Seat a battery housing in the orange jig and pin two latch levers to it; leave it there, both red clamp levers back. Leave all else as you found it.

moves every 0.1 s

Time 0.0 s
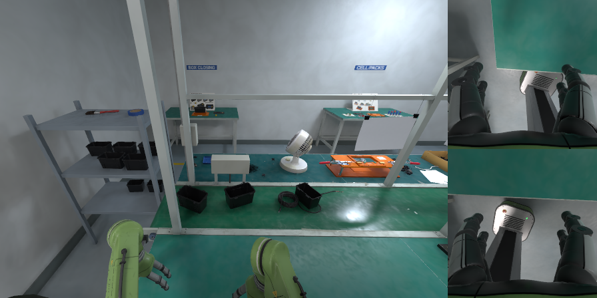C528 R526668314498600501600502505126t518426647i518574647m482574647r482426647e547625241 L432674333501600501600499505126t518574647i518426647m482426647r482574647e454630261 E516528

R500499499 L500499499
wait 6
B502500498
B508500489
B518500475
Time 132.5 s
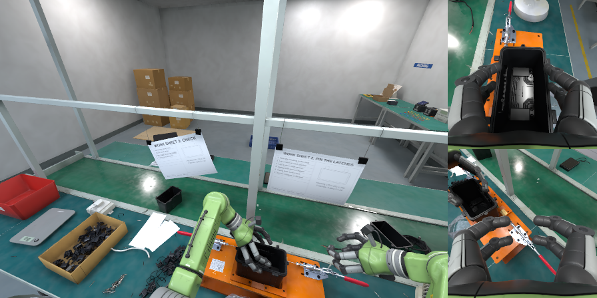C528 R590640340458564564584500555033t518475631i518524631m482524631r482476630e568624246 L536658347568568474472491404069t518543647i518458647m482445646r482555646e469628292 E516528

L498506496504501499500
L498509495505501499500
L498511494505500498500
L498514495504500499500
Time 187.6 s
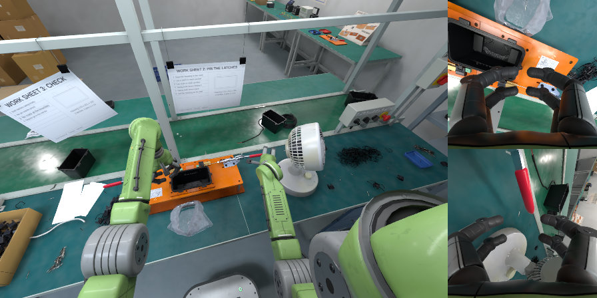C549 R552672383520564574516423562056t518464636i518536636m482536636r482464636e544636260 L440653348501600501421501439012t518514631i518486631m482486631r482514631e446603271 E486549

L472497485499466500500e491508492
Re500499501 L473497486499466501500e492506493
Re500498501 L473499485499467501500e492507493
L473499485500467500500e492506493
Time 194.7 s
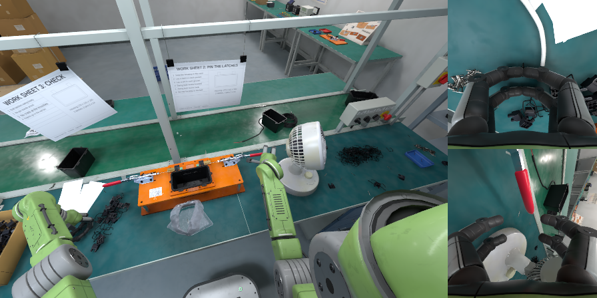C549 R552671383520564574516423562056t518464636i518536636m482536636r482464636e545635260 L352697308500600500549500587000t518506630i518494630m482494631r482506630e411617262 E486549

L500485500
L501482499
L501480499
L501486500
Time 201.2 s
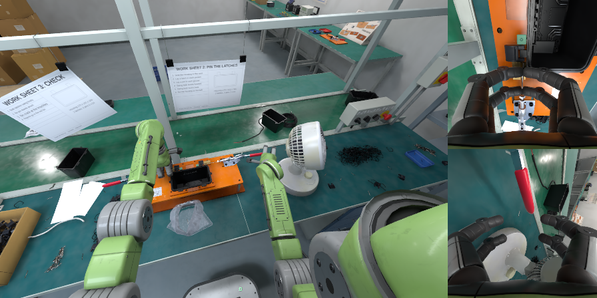C549 R552671383520564574516423562056t518464636i518536636m482536636r482464636e544635260 L435670364500600500523500403000t518508630i518494630m482493631r482507631e443608287 E486549

Lt500506500i500492500m500493499r500507499
hold
Lr500504500
hold
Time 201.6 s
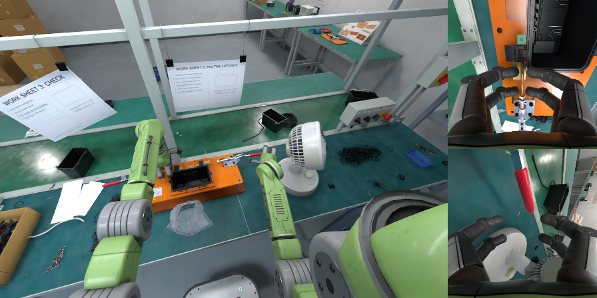C549 R552671383520564574516423562056t518464636i518536636m482536636r482464636e544635260 L435670364500600500523500403011t518513630i518487630m482486630r482513630e443608287 E486549

hold
hold
hold
L498483494t500506500i500495500m500495500r500506500
L495468488502499501500t500511501i500489500m500489500r500511500
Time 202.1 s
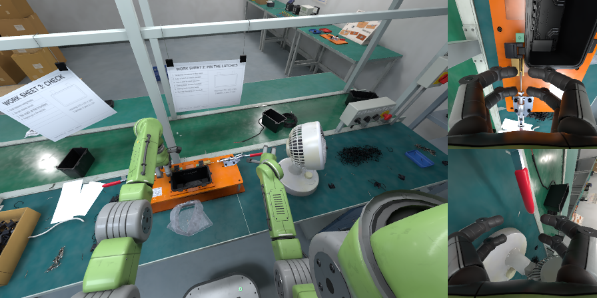C549 R552671383520564574516423562056t518464636i518536636m482536636r482464636e544635259 L435665363500600501523501403018t518517630i518483630m482483630r482517631e443607286 E486549

L487468477508498503500t500515500i500484500m500485500r500516500
L477475466513496505500t500515505i500483506m500483506r500517506
L465482465516494506500t500511505i500488505r500512505
L456488471517494507500
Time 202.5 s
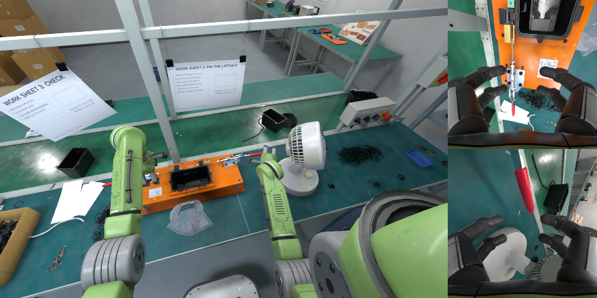C549 R552671383520564574516423562056t518464636i518536636m482536636r482464636e544635260 L426656353493598518528519406051t518534635i518466635m482466635r482533635e443612268 E486549

L450493478517494507500
Re500499501 L447496483516494507500e496524467
L446497487516494507500
L446497489517495507500
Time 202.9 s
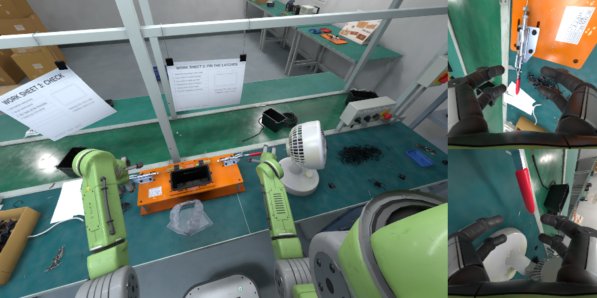C549 R552670383520564574516423562056t518464636i518536636m482536636r482464636e544634260 L400652346480588543533547418055t518535636i518465635m482464636r482535636e441621252 E486549

L446497490517495508500
L446498491516494508500
L447500490517494507500
L448505487518494508500
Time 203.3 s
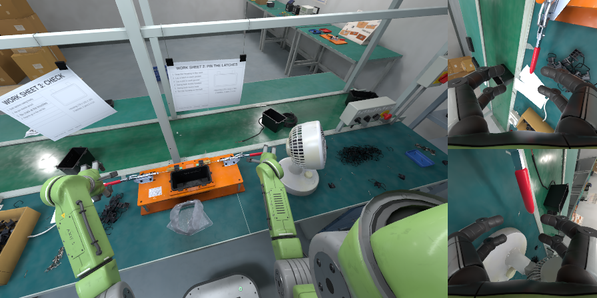C549 R552670384520564574516423562056t518464636i518536636m482536636r482464636e544634260 L377652343468573561533569435055t518536636i518464635m482464636r482535636e440628245 E486549

L461521485514495507500
L478538487508497504500
L491543491
L498538496
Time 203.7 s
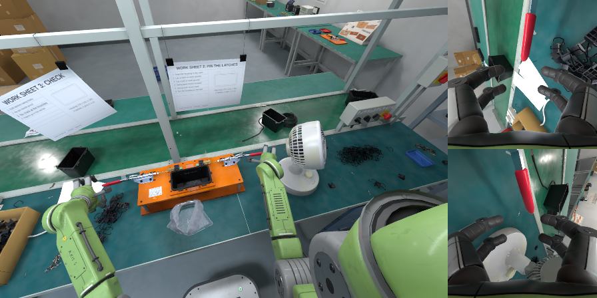C549 R552670384520564574516423562056t518464636i518536636m482536636r482464636e544634260 L367667339463564567532576444055t518536636i518464635m482464636r482535636e442634240 E486549

L501523499
L501509499
hold
hold
hold
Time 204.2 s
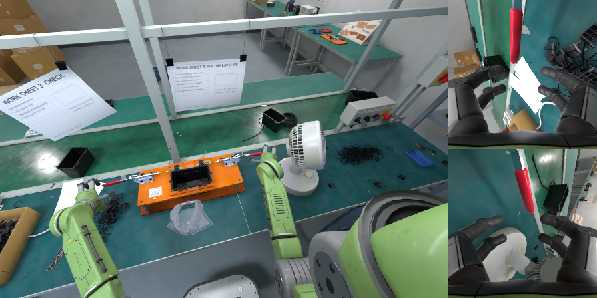C549 R552670384520564574516423562056t518464636i518536636m482536636r482464636e544634260 L367671338463564567531577444055t518536636i518464635m482464636r482535636e442635239 E486549

hold
L501499500
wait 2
R500501512e499493513 L498500511e494492508
R499502524e499492526 L495501523e488491517
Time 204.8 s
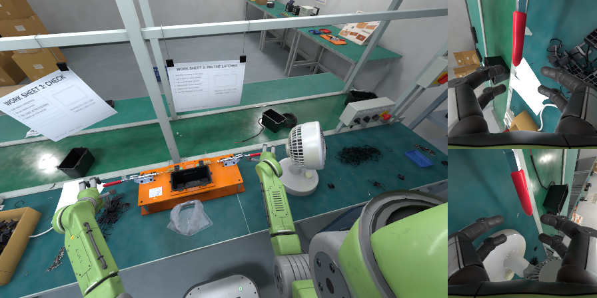C549 R552672388520564574516423562056t518464636i518536636m482536636r482464636e544635263 L367672343463564567531577444055t518536636i518464635m482464636r482535636e441636241 E486549

R499503532e498495532 L493502530e484494522
R500505533 L493505531
R501501530 L493501528
R501499523 L495499521
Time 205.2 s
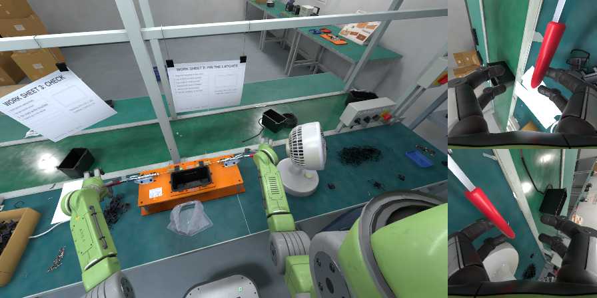C549 R552674400520564574516423562056t518464636i518536636m482536636r482464636e544632275 L364674354463564567531576444055t518536636i518464635m482464636r482535636e435633249 E486549

R501495512 L497494511
R502491502 L499490502
R503484499 L499485498
R503480499 L498480498
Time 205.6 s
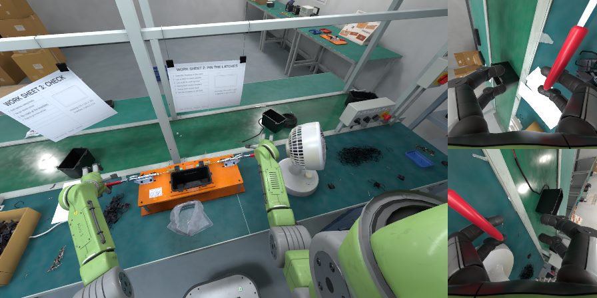C549 R553669403520564574516423562056t518464636i518536636m482536636r482464636e544631279 L363669356463564567531577444055t518536636i518464635m482464636r482535636e433632253 E486549

R502477500500499500500 L498476499
R501476500 L499475499500501500500
R498474500500498500500t500501500 L502473500500502500500
R495473499500497500500 L505472501500502500500
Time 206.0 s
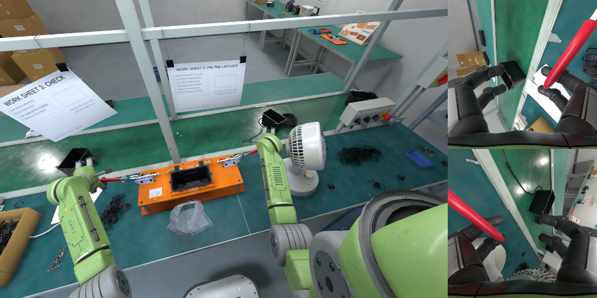C549 R552659403518564575514423563056t518463636i518536636m482536636r482464636e544629279 L363658357464564568530577443056t518536636i518464635m482464636r482535636e432630253 E486549

R492473499500493500500 L508473502500502500500
R490473500500490501500 L510475502500503500500
R488477499500489501500 L512477503500503500500
R486481499500489500500t500501500 L512480503500503500500
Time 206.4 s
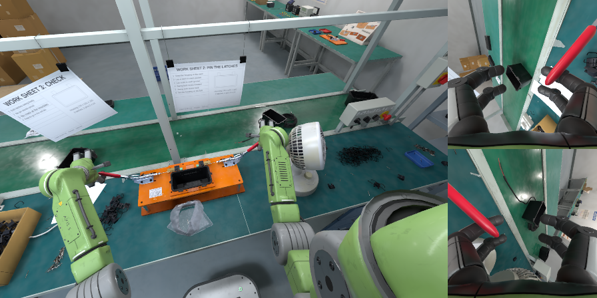C549 R547648403507564577506423564056t518464636i518536636m482536636r482464636e544626280 L368648358466564569528577442056t518536636i518464635m482464636r482535636e433627254 E486549

R486484498499490500500 L512484503500503499500
R485484498500490500500 L513485503500503499500
R481484497500489500500 L517484504500503500500
R477483496500489501500 L521483505500504500500
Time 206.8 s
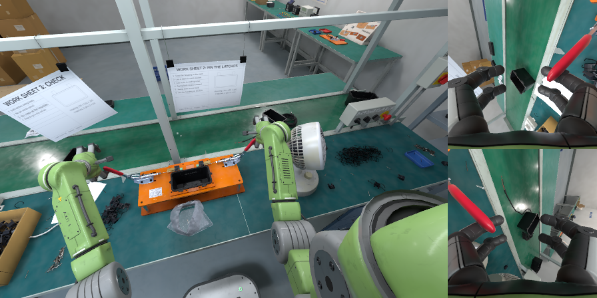C549 R539642402495564577495423564056t518464636i518536636m482536636r482464636e544624280 L374642360469564570525577441056t518536636i518464635m482464636r482535636e434625254 E486549

R476484494500491501500 L523485506500505500500
R475486493500494501500 L525486507500505500500
R473488493499495501500 L527488507500505499500t500499500
R472490492499495501500 L528490507500504499500
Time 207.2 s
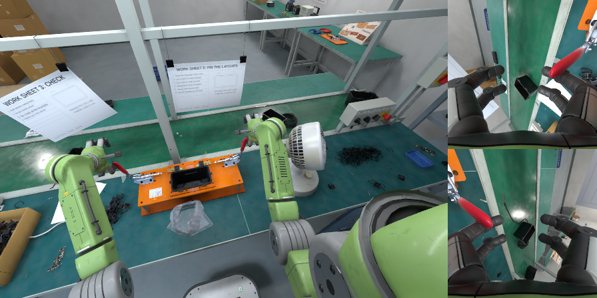C549 R528637400488564576488423563056t518463636i518536636m482536636r482464636e543622279 L385637363474564572520577439057t518537636i518464635m482464636r482535636e436624254 E486549

R472492492500496501500 L529493507500504499500
R471495492500496501500 L530495507501504498500
R472499492499496501500t500502499 L529498507501504498500t501498500
R474501492499497502500 L527500506500504498500
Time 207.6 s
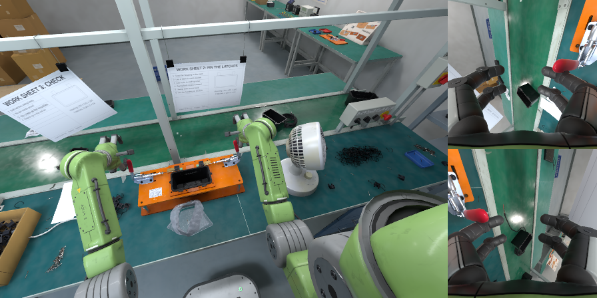C549 R517636397483564575483423562056t518464636i518536636m482536636r482464636e541622279 L396636366479564574516577438057t518537636i518464635m482464636r482535636e438624254 E486549

R477504493499498502500 L525503506500503499500t501497499
R478506494499498501500 L523505505500502499500
R480508494499498501500 L521507505500502498500
R481509495 L519509505500502498500
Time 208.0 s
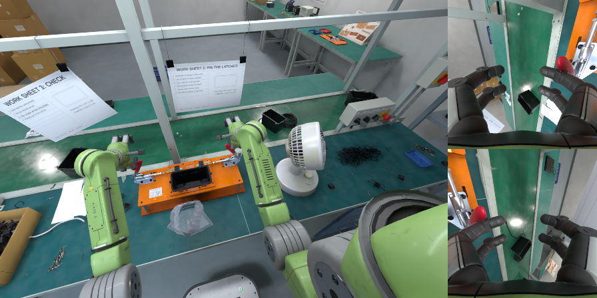C549 R508639396479564574481423561054t518466635i518536636m482536636r482464636e539623279 L405638369483564575513577437054t519534635i518464635m482464636r482535636e440625254 E486549

R482510495499499502500t501499501 L518511504t500501500
R483511495500498501500 L517512504500501499500
R485513495t501498501 L516513504500502499500
R486514496500499501500 L515514503t500502501
